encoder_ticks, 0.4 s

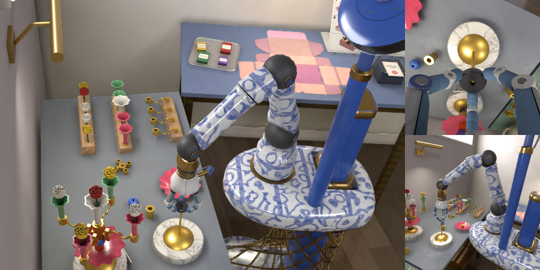R joints -56 17 -24 116 8 48 -63, 387 219 199, 2 0 -100, 0 100 0, 35, tips 0 -25 146, 23 13 146, -22 13 146. Torso joints 582. Base. Camera 499 1289 1489, -10 -73 -68, -99 5 10
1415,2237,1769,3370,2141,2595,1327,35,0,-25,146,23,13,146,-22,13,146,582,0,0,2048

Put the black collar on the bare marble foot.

1302,2255,1731,3431,1999,2483,1508,20,0,-22,145,18,11,145,-18,11,145,582,0,0,2048
